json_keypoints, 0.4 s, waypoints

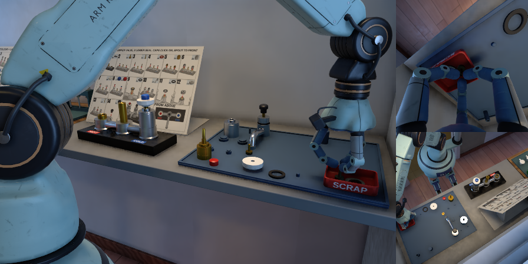R 353 -393 39, 1 0 -100, 88 48 1, 9, tips 0 -14 132, 10 5 132, -11 7 132. Base. Camera -257 -404 308, 83 46 -32, 48 -88 -2
{"arm": {"points": [352.6, -393.7, 159.2, 340.5, -400.6, 39.1, 366.1, -386.4, 39.3], "thumb": [0.0, -13.6, 131.9], "index": [10.0, 5.4, 132.2], "middle": [-11.2, 6.5, 132.0]}, "base": [0.0, 0.0, 0.000]}

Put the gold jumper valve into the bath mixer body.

{"arm": {"points": [363.8, -349.9, 192.7, 343.3, -361.3, 72.6, 385.6, -337.9, 72.8], "thumb": [0.0, -22.1, 132.0], "index": [19.7, 11.0, 132.3], "middle": [-19.9, 11.1, 132.0]}, "base": [-0.8, 0.1, 0.000]}
